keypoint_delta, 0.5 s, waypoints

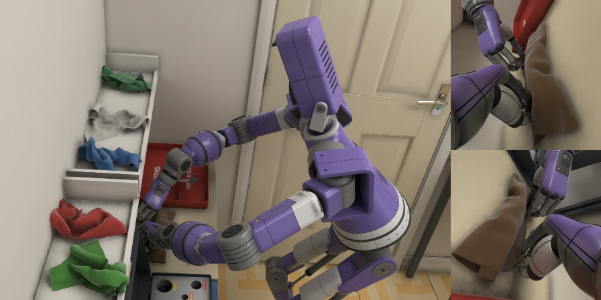R -154 1279 1332, -46 88 11, -23 0 -97, 21, tips 15 27 124, 21 63 126, 4 64 125, -12 64 121. L -149 1289 1191, -52 85 -1, 23 13 -96, 14, tips 13 -31 125, 21 -61 126, 4 -60 125, -13 -58 122. Base. Camera 1305, 6 59 80, 100 -9 0

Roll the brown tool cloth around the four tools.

R500500500496500484503500516t500507500i500489500m500490500r500490500 L501502500497498515503502488t502489500i500511500m500509500r500512500 B500500500
